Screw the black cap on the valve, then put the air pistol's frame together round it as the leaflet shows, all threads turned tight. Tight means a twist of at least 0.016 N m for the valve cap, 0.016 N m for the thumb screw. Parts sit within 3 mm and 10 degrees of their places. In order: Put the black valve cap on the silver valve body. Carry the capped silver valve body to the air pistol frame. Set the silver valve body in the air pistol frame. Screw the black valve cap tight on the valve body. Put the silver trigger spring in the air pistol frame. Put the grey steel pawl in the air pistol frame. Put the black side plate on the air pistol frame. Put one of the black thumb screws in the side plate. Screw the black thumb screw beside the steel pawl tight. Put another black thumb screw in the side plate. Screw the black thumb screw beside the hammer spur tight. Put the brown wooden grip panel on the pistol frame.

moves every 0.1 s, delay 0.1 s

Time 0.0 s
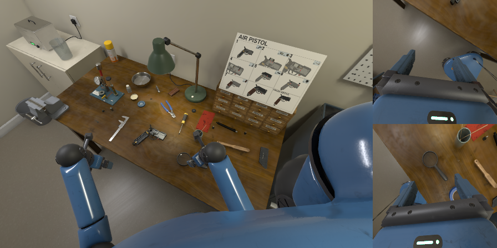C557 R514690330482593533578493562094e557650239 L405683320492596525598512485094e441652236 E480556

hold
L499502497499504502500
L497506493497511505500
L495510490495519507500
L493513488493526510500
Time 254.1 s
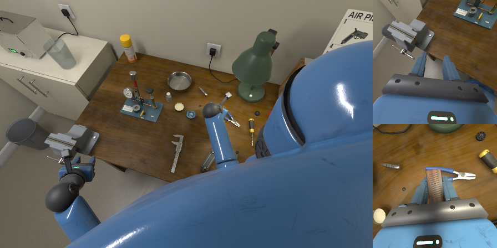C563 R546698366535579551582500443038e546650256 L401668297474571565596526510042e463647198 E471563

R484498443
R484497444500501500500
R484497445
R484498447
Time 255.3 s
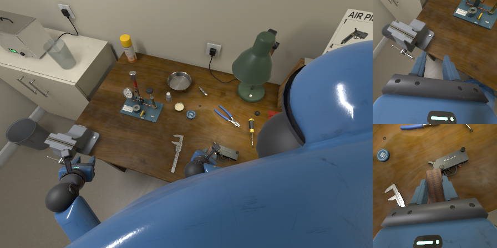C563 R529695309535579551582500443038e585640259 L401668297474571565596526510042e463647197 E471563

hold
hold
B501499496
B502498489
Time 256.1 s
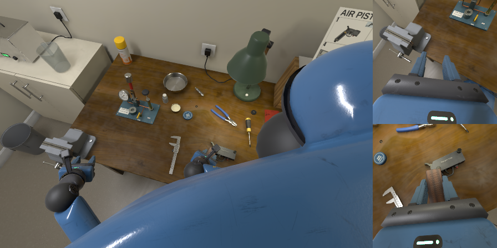C563 R529695308536579550582500442038e584640258 L401668297474572565596526510042e463647197 E471563

hold
hold
hold
hold
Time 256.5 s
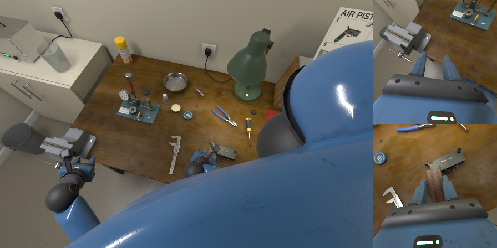C563 R529695309536579551582500442038e585640259 L402668297474571565596525510042e463647198 E471563

R501511501
R501522500
R500523499
R500518500
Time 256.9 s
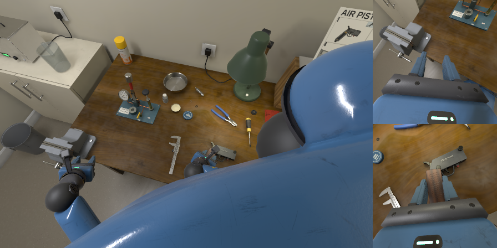C563 R529701309536578551582500442038e584640259 L401668297474571565596526510042e463647198 E471563

R500510500
hold
R500500500
hold
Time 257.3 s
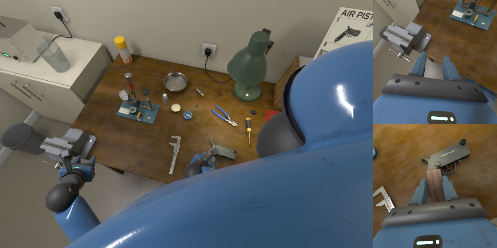C563 R529705309536579550582500442038e583640259 L401668297474571565596526510042e463647198 E471563

R500500500
R500504500
R499507499
R499509499
R500510499
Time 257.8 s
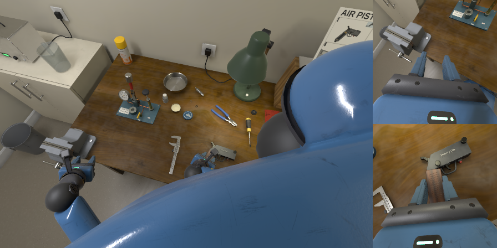C563 R529707309536579550582500442038e583641260 L401668297474571565596526510042e463647198 E471563

R500509500
R499508500
R500505500
R500503500
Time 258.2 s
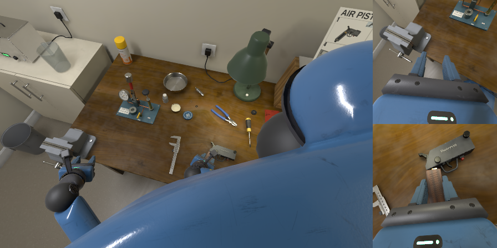C563 R528711309536579550582500442038e582641260 L401668297474571565596526510042e463647198 E471563

R500502500
R500502500
R500503500
R500505500
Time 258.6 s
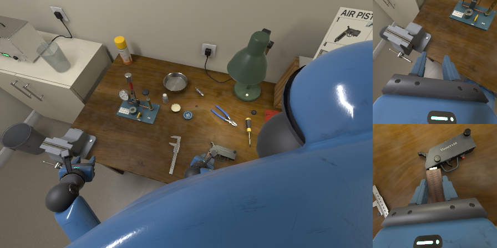C563 R529712309536579551582500442038e581641260 L401668297474571565596526510042e463647198 E471563

R500506500
R500506500
hold
R500506500
